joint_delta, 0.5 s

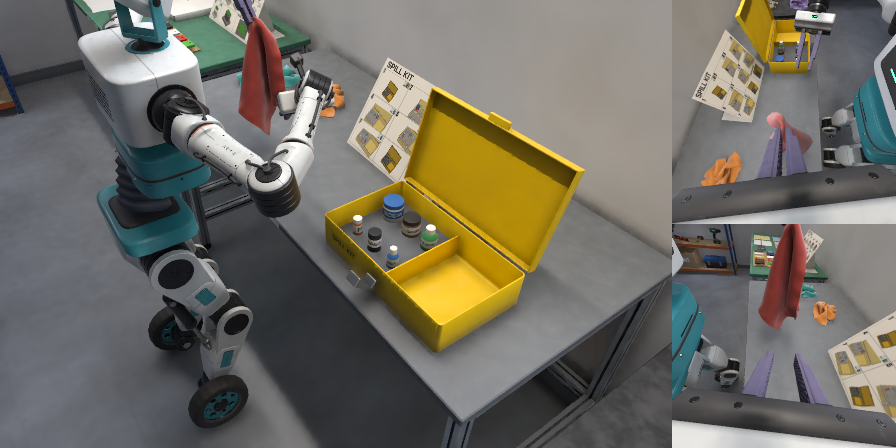R joints 74 85 -61 131 123 -57 -34, 364 -159 276, 20 74 -64, 97 -25 0, 37. L joints 113 56 -72 102 127 -90 -19, 408 147 421, 11 -55 -83, -98 -19 0, 7. Torso joints 364. Base. Camera -256 -1285 994, 42 63 -65, 83 -56 -1

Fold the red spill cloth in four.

R500501500500501501499500 L496494504495503505489499 B500500500
